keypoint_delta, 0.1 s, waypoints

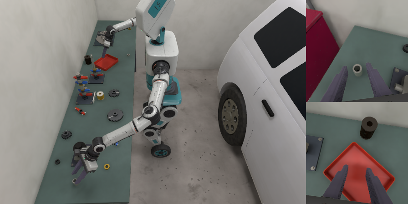R -415 1018 1498, -37 93 -2, -4 0 100, 45. L -377 1055 393, -54 77 -34, -54 0 84, 47. Base. Camera 1129, 3 74 67, 100 -4 0

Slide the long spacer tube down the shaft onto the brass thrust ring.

R500501501499499498498499498 L488532494500500500500500500 B500500500
